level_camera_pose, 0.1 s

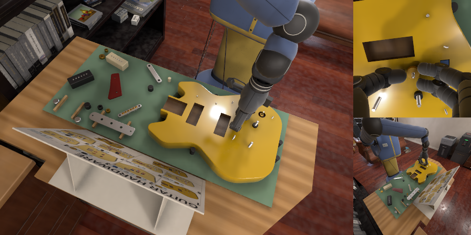R 257 652 403, 0 100 -1, 55 0 84, 17, tips 0 -21 158, 15 18 160, -15 18 160. Base. Camera 716, 6 85 52, 100 -8 0
R564663351500600499555500584017t500500500i500500500m500500500 B500500500

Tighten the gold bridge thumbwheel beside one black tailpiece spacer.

R564663351500600499514501599018i500501500m500501500
